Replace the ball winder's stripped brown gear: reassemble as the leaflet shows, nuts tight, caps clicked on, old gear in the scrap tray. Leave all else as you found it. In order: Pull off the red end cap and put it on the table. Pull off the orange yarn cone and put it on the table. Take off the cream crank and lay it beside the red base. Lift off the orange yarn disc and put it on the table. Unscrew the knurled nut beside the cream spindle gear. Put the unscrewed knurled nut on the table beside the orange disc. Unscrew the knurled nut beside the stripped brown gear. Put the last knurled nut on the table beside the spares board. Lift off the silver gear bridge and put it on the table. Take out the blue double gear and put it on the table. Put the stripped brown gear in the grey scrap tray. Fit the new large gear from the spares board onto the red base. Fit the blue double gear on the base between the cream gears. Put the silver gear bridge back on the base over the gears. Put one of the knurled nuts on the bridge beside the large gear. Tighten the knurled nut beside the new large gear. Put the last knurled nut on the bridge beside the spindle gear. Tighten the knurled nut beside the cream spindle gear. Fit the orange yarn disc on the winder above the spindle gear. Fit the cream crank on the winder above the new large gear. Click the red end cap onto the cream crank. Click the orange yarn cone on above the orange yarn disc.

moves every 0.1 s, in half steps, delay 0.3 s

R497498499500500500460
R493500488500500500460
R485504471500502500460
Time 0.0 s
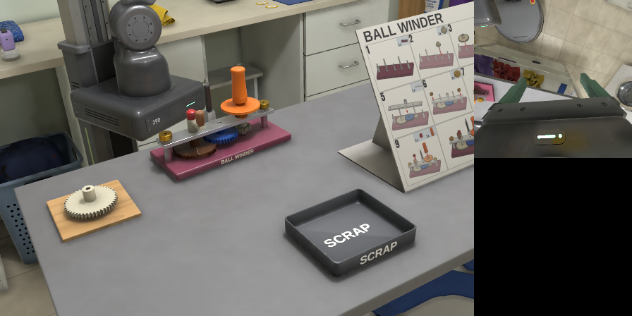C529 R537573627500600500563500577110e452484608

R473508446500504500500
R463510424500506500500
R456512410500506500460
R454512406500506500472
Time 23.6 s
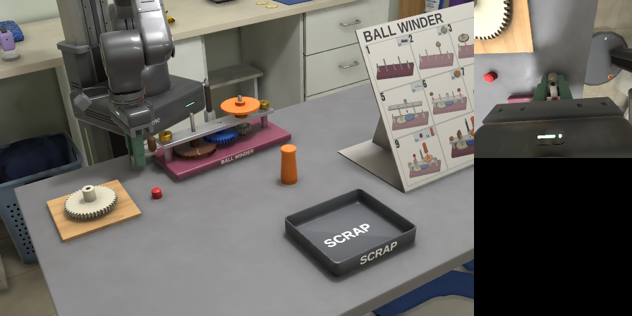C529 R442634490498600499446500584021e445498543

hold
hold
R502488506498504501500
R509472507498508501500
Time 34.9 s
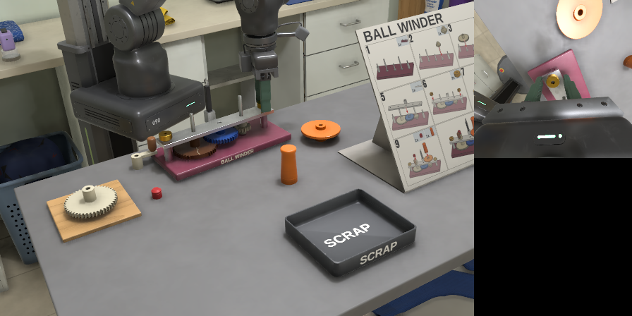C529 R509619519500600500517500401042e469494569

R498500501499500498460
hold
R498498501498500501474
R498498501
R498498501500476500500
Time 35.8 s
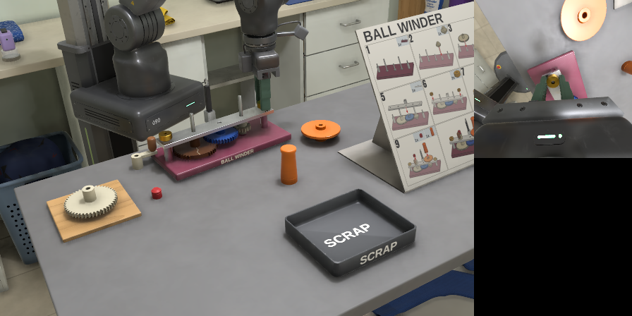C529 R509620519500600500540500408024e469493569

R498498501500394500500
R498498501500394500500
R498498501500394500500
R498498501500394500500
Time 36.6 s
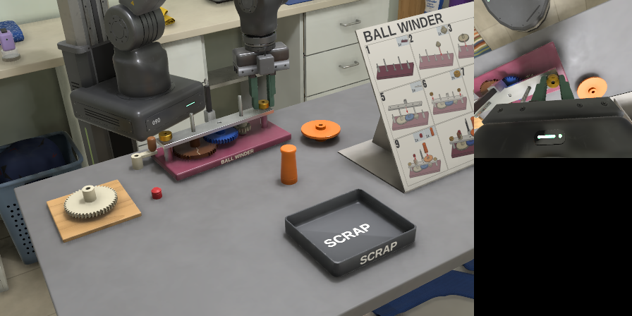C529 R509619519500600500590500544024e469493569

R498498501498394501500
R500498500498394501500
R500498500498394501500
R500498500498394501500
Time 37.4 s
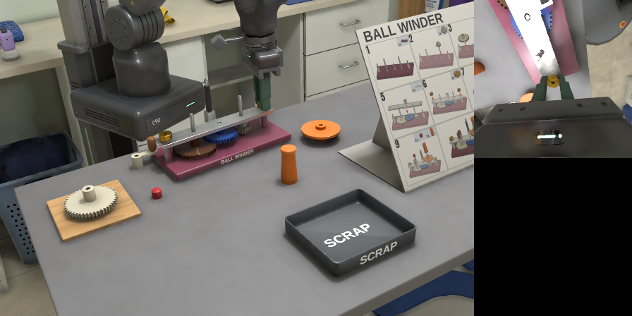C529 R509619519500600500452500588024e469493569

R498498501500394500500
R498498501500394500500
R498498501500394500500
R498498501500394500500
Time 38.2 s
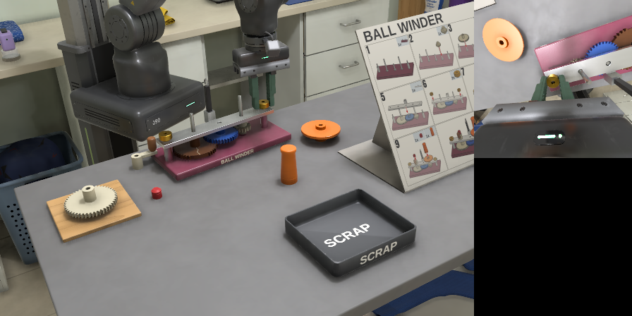C529 R509619519500600500419500441024e469493569

hold
hold
R498498501500500500510
R498498501500500500509
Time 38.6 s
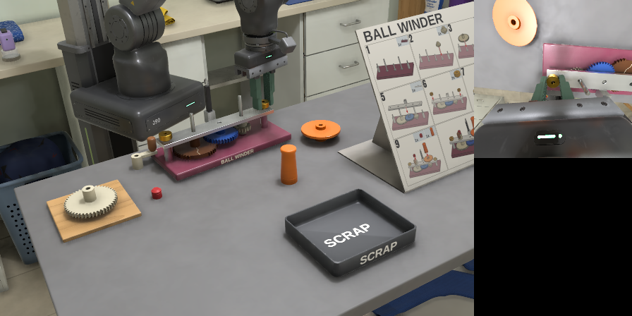C529 R509619519500600500425500433024e469493569

hold
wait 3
R499498503500526500500
R499498503500570500500
R498500501498600501500
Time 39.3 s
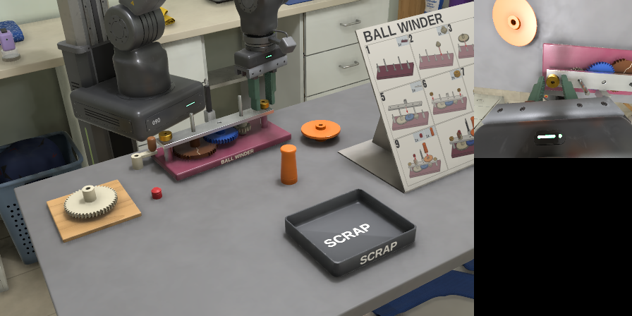C529 R509619519500600500425500433033e469493569

R498500501498610501500
R499498503499612498500
R499498503499610498500
R498500501500610500500
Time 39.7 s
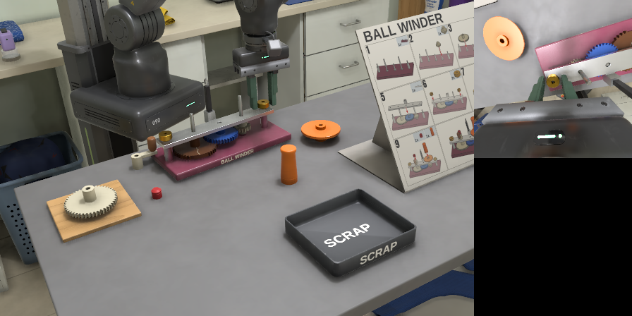C529 R509619519499600500400499494033e469493569

R498500501500610500500
R498498501500610500500
R499498503500612500500
R498498501500612500500
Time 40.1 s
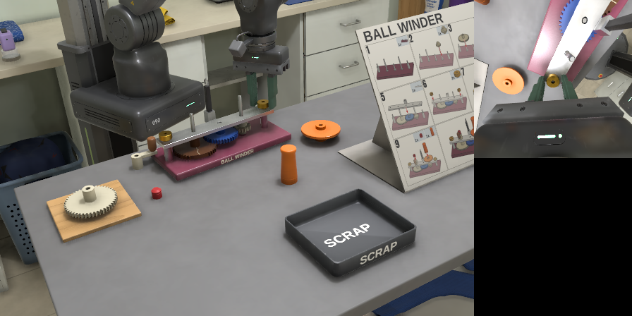C529 R509619519500600500422500563033e469493569

R498498501500610500500
R498498501499610498500
R499500503499610498500
R499500503500610500500
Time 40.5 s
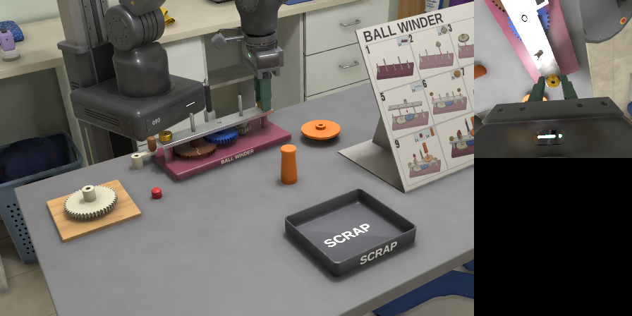C529 R509619519500600500506500600033e469493569

R498500501500610500500
R498498501500610500500
R498498501500612500500
R498498501499612498500
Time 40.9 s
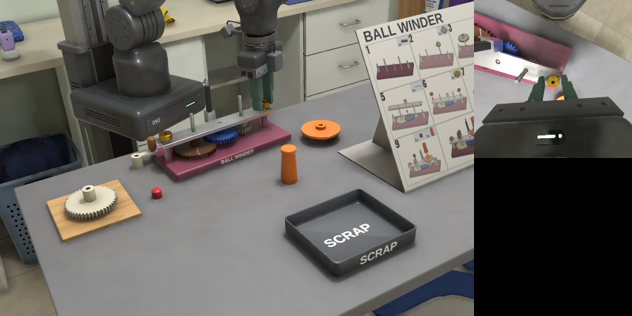C529 R509619519500600500572501570033e469493569

R499498503499610498500
R499498503500610500500
R498500501500610500500
R498500501499610498500
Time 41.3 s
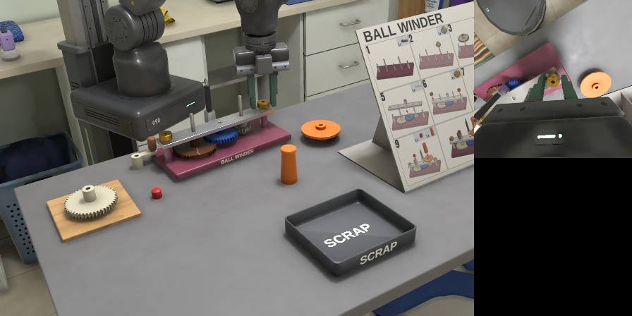C529 R509619519500600499600500492033e469493569

R498498501499610498500
R499498503500610500500
R499498503500612500500
R498498501500586500500
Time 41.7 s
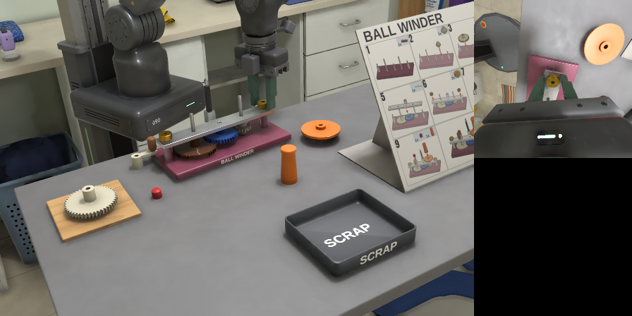C529 R509619519500600500552500414033e469493569

R498498501499540498500
hold
R499500503500500500500
hold
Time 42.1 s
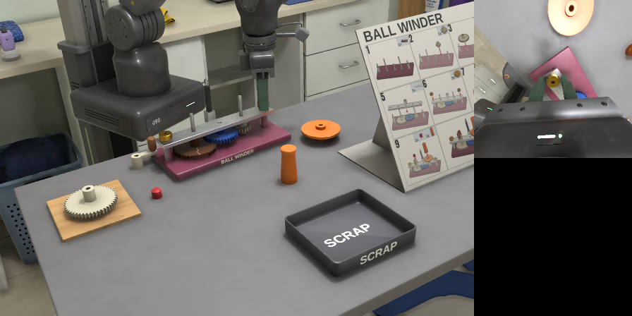C529 R509619519500600500495500400033e469493569

R498498501500500500467
R498498501
hold
hold
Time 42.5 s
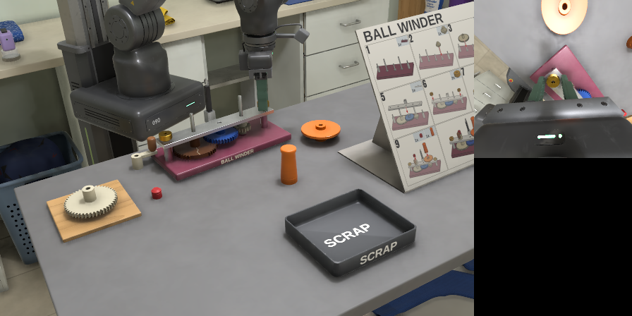C529 R509619519500600500494500400033e469493569

hold
hold
R498498501500474500500
R498498501500430500500
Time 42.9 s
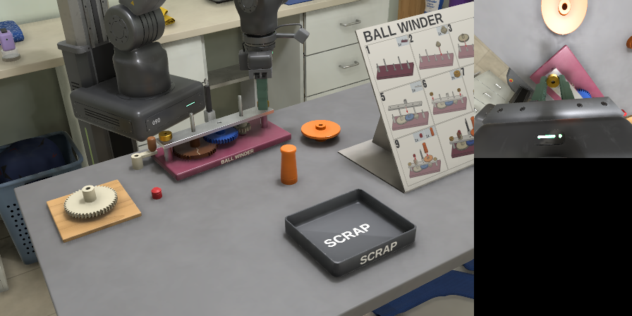C529 R509619519500600500494500400024e469493569

R498498501500400500500
R498498501500390500500
R498498501500390500500
R498498501500390500500
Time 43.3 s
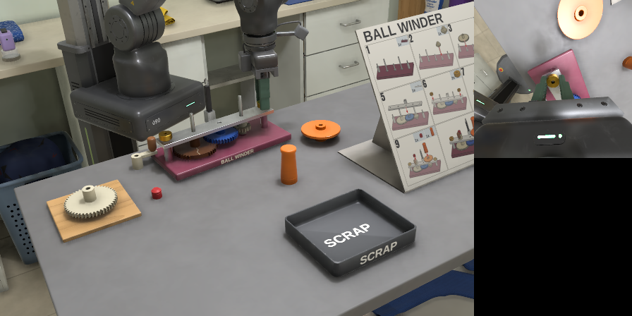C529 R509619519500600500538500408024e469493569

R498498501500390500500
R498498501500388500500
R498498501500388500500
R498498501500390500500
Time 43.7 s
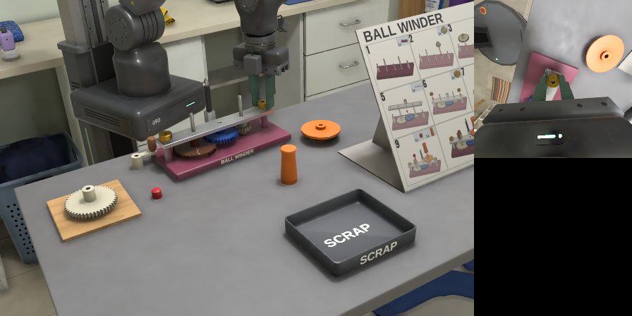C529 R509619519500600500597500477024e469493569

R498498501500390500500
R498498501500390500500
R498498501500390500500
R498498501500388500500
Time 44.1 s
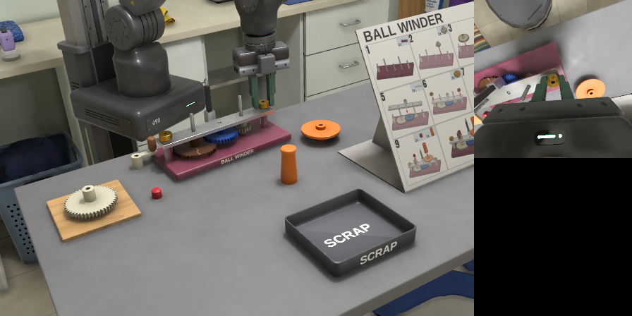C529 R509619519500600500581500558024e469493569

R498498501500388500500
R498498501500390500500
R498498501500390500500
R498498501500390500500
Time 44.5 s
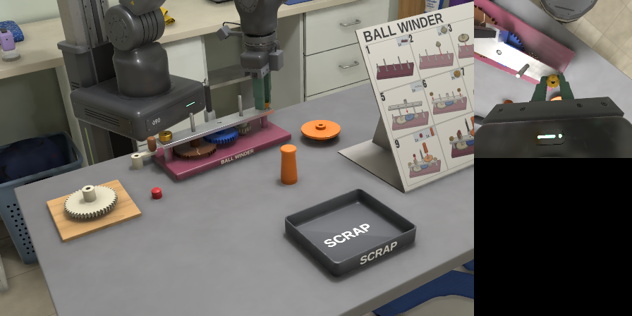C529 R509619519500600500521500598024e469493569

R498498501500390500500
R498498501500388500500
R498498501500388500500
R498498501500390500500
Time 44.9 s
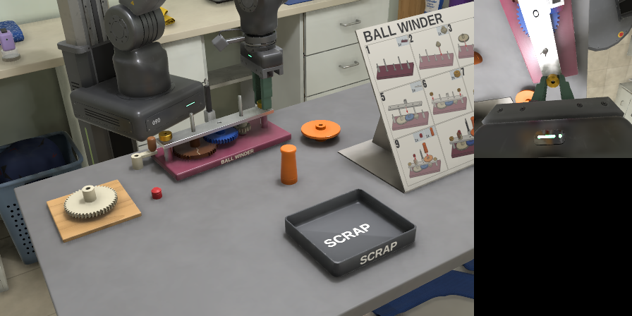C529 R509619519500600500433500574024e469493569

R498498501500390500500
R498498501500390500500
R498498501500390500500
R498498501500388500500
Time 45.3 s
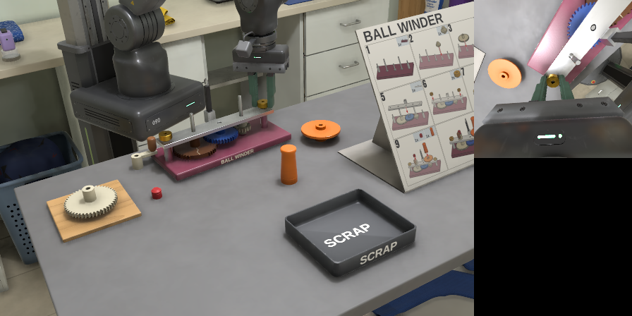C529 R509619519500600500400500509024e469493569

R498498501500414500500
R498498501500460500500
hold
hold
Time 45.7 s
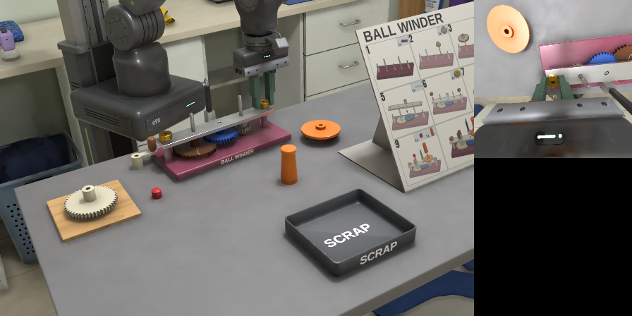C529 R509619519500600500422500437024e469493569

R498498501500500500510
R498498501500500500509
hold
hold
R498500501500508500500
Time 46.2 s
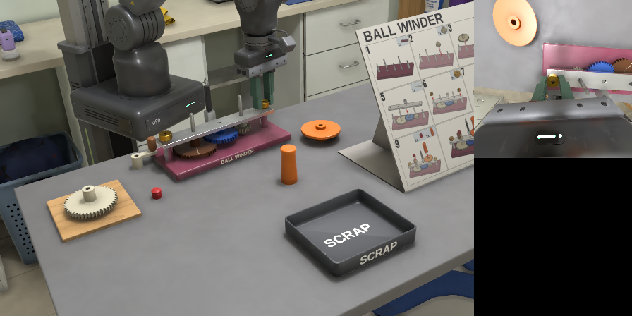C529 R509619519500600500425500434034e469493569

R498500501500546500500
R499498503500588500500
R499498503498608501500
R498498501498610501500
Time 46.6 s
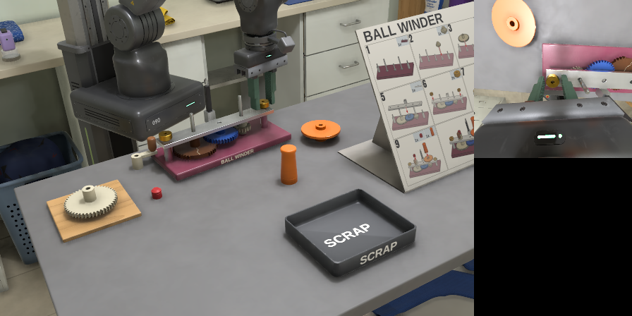C529 R509619519500600500411500454033e469493569

R498500501500610500500
R498500501500610500500
R499498503500612500500
R499498503499612498500
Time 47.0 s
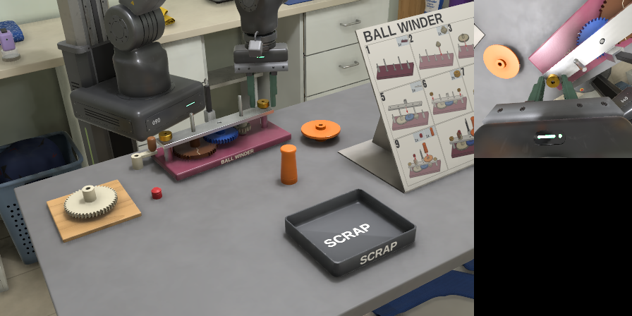C529 R509619519499600500403499525033e469493569

R498498501499610498500
R498500501500610500500
R498500501500610500500
R499498503500610500500
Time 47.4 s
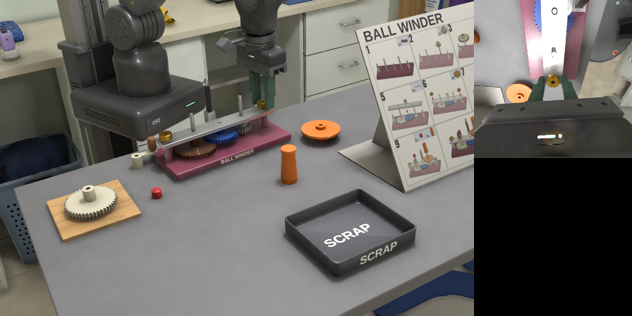C529 R509619519500600500455500589033e468493569

R499498503500610500500
R498498501500610500500
R498500501500610500500
R498498501500612500500
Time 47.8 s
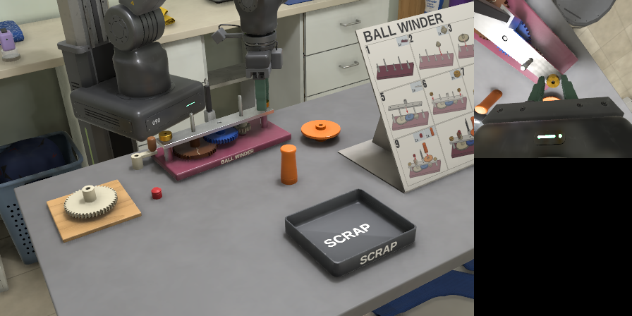C529 R509619519500600500546500589033e469493569

R499498503500612500500
R501498502500610500500
R500500500499610498500
R498500501499610498500
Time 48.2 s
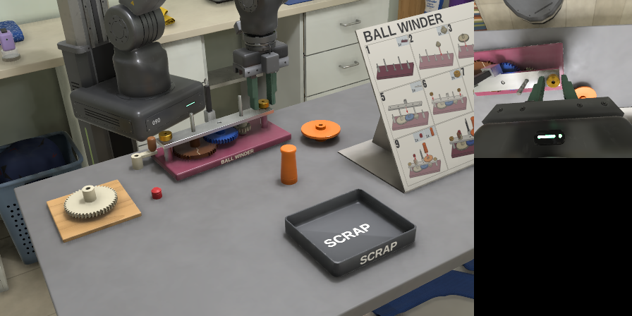C529 R509619519499600500597501523033e469493569

R496498501500610500500
R498498501500610500500
R498498501500610500500
R499498503500612500500
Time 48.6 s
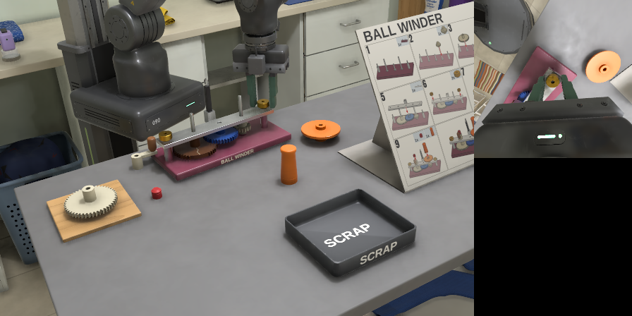C529 R509619519500600500582500443033e469493569

R499498503498612501500
R498500501498602501500
R498500501499562498500
R498498501499522498500
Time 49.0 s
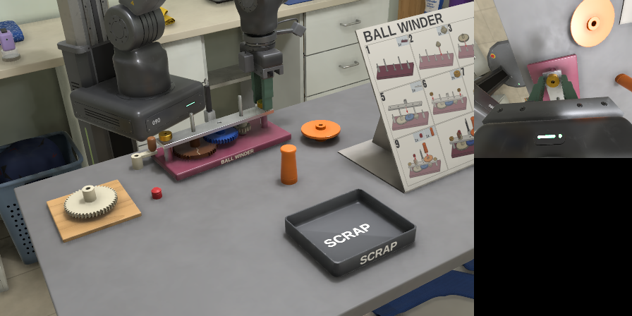C529 R509619519499600500522500402033e469493569

hold
hold
R499500503500500500467
hold
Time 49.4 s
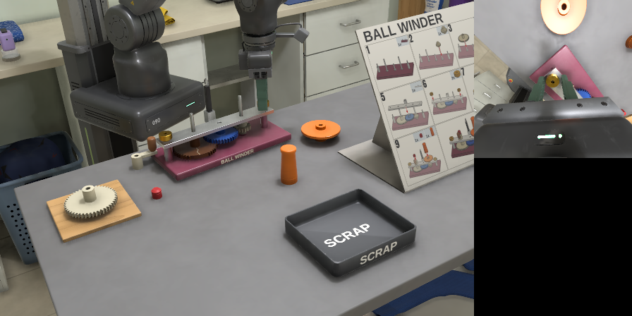C529 R509619519500600500493500400033e468493569

hold
hold
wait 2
R498498501500492500500
R498498501500452500500
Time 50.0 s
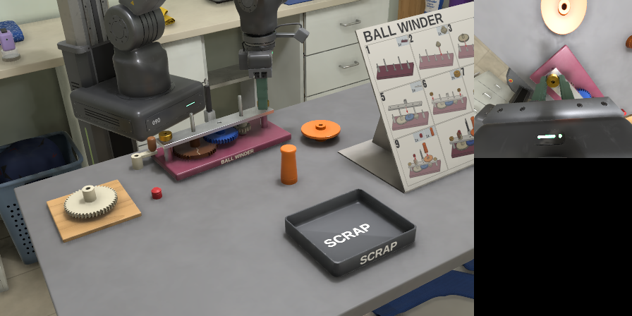C529 R509619519500600500494500400024e468493569

R498498501500410500500
R498498501500394500500
R498498501500390500500
R498498501500390500500
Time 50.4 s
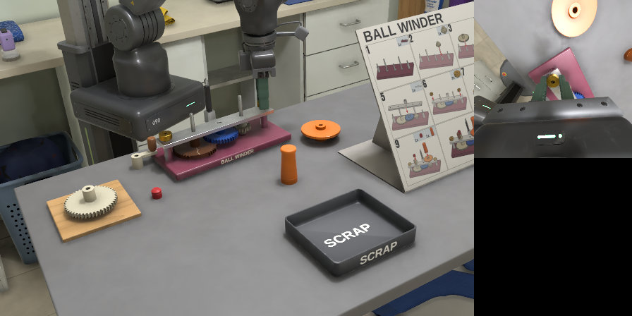C529 R509619519500600500539500408024e468493569

R498498501500390500500
R498498501501388502500
R498498501501388502500
R498498501500390500500
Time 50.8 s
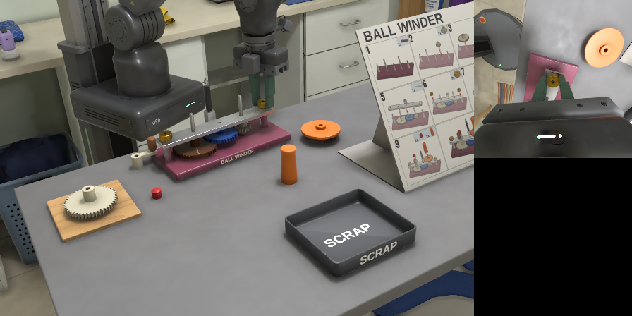C529 R509619519500600500590500457024e468493569

R498498501500390500500
R498498501501390502500
R498498501501390502500
R498498501500388500500
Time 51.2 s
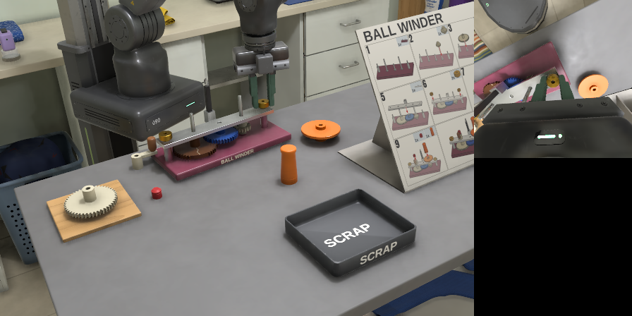C529 R509619519500600500587500549024e468493569

R498498501500388500500
R498498501500390500500
R498498501500390500500
R498498501500388500500
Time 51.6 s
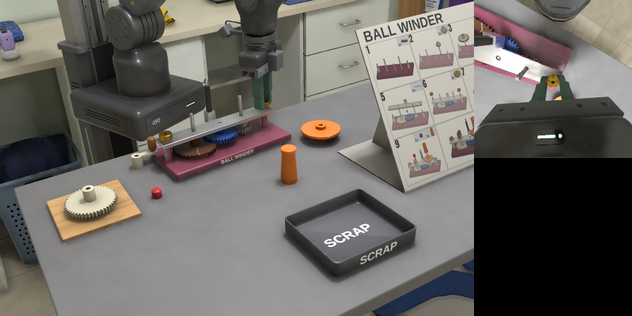C529 R509619519500600500521500598024e469493569

R498498501500388500500
R498498501500390500500
R498498501500390500500
R498498501500390500500
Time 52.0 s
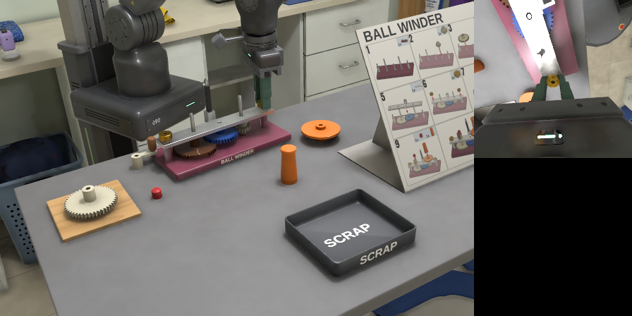C529 R509619519500600500440500580024e469493569

R498498501500390500500
R498498501500388500500
R498498501500388500500
R498498501500390500500
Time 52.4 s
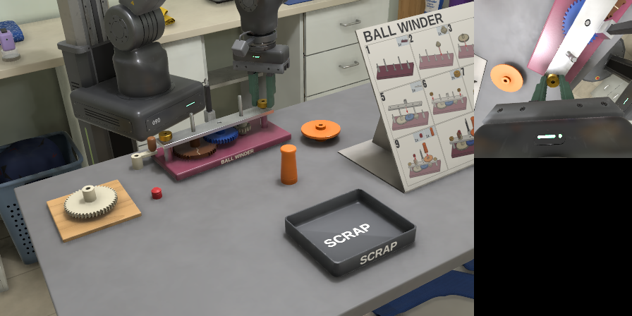C529 R509619519500600500400500509024e469493569

R498498501500398500500
R498498501500436500500
R498498501500478500500
hold
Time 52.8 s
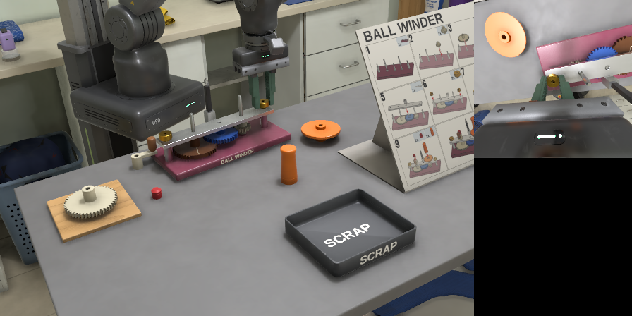C529 R509619519500600500419500441024e468493569

hold
R498498501500500500510
R498498501500500500509
hold
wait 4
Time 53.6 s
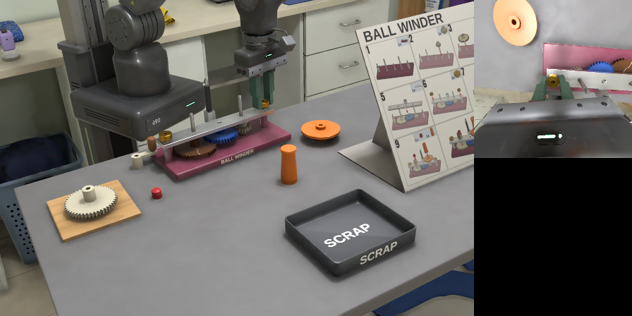C529 R509619519500600500425500434026e468493569

hold
R498500501500526500500
R498500501500572500500
R498498501500604500500
R499498503500612500500
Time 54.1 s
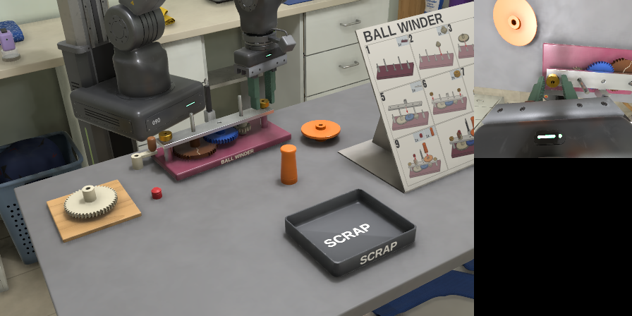C529 R509619519500600500420500440033e468493569

R499498503500614500500
R498500501498614501500
R498500501498614501500
R499498503500614500500
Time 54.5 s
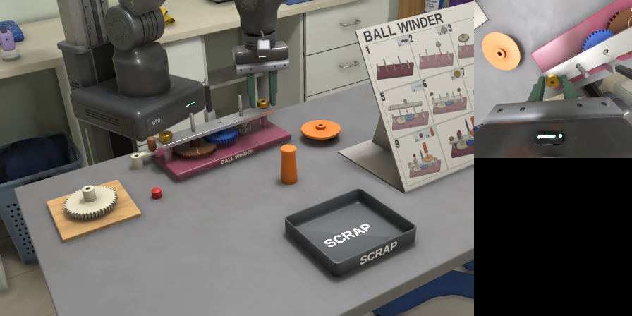C529 R509619519500600500400500507033e468493569

R499498503500614500500
R500498500500614500500
R500500500500614500500
R498500501500614500500
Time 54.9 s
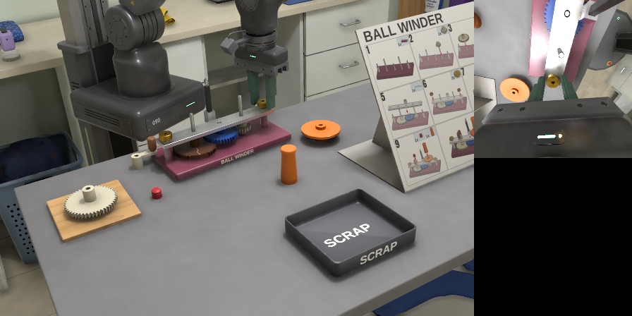C529 R509619519499600500450500587033e469493569

R498498501500614500500
R499498503500614500500
R499498503498614501500
R498498501498614501500
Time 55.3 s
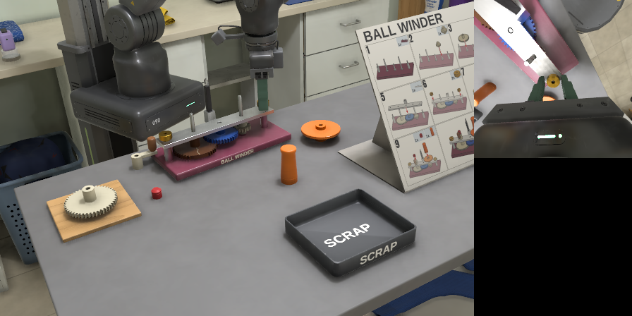C529 R509619519499600501524500597033e469493569

R498498501499614498500
R498498501499614498500
R499500503500588500500
R499500503500542500500
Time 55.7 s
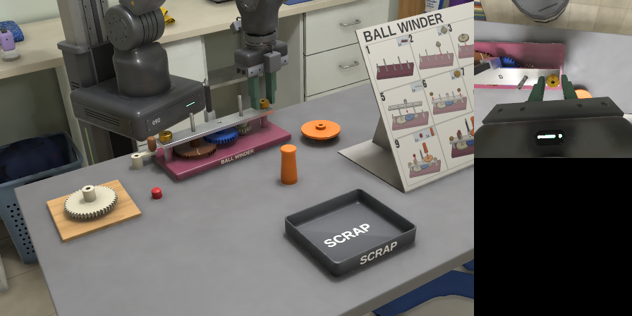C529 R509619519499600500590501544033e468493569

hold
R498498501
R498498501500500500500
hold
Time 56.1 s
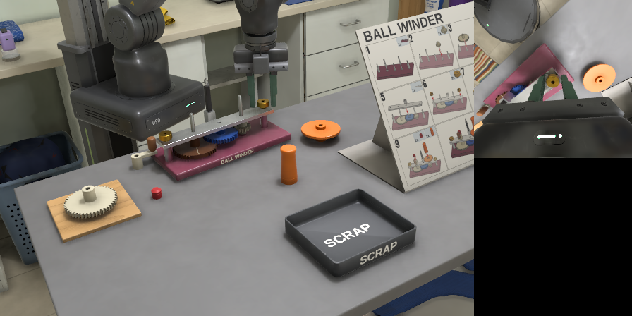C529 R509619519500600500600500494033e469493569

hold
R498500501500500500467
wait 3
R499498503
hold
R499498503500474500500
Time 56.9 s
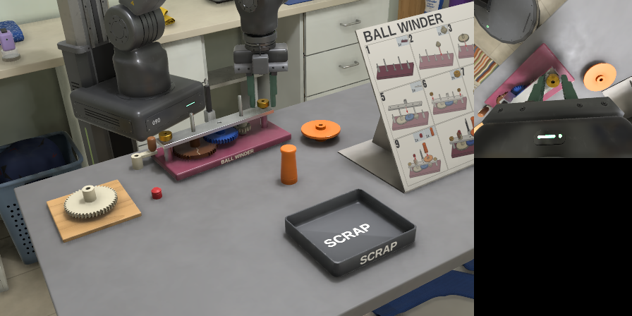C529 R509619519500600500600500494025e469493569

R499498503500430500500
R499498503500400500500
R499498503500390500500
R498498501500388500500
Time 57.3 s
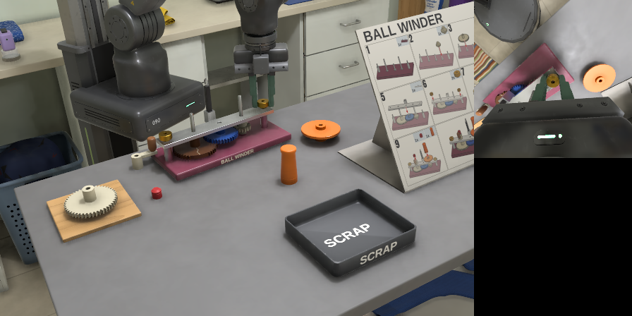C529 R509619519499600500598500519024e469493569

R498498501500390500500
R498498501500390500500
R498498501500388500500
R498498501500388500500
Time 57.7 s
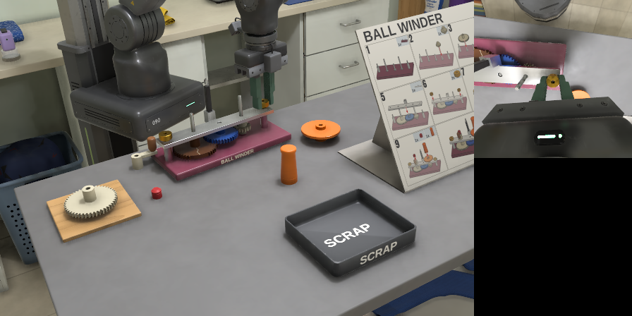C529 R509619519500600500551500586024e469493569

R498498501500390500500
R498498501500390500500
R498498501501390502500
R498498501501390502500
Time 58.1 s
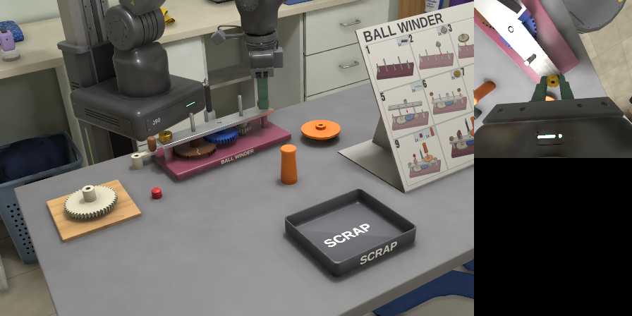C529 R509619519500600500480500598024e469493569

R498498501500388500500
R497498499500388500500
R498498501500390500500
R498496501500390500500
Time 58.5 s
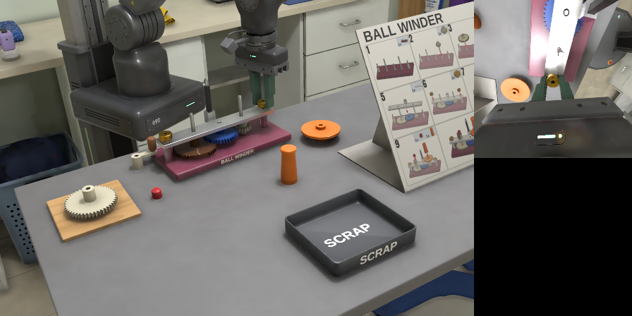C529 R509619519500600500413500550024e468493569

R498494501500390500500
R498494501500414500500
R498496501500458500500
hold
